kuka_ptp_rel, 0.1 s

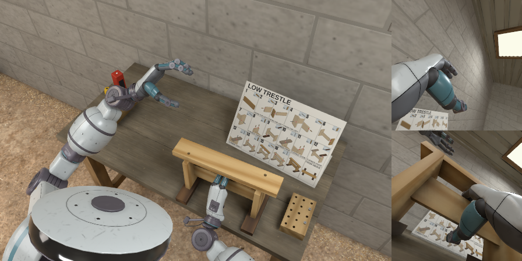R joints 55 34 -73 118 97 72 -83, 647 1 99, 98 5 -18, 18 1 98, 96, tips 21 1 153, 30 116 155, 5 117 155. L joints 55 47 -6 116 140 -31 -10, 655 192 473, -1 -100 1, -71 0 -71, 90, tips 21 -3 153, 29 -113 155, 6 -113 155. Torso joints 408. Base. Camera 7 -301 1222, 53 36 -77, 52 -85 -4

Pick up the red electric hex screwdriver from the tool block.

R: PTP_REL {A1 0.20, A2 -0.04, A3 0.25, A4 -0.06, A5 0.70, A6 -0.36, A7 -0.39}
R: GRIP(85.3)
R: SET_thumb({thumb_x 0.1, thumb_y 1.4, thumb_z 0.0})
R: SET_index({index_x 0.0, index_y -1.1, index_z 0.0})
L: GRIP(89.8)
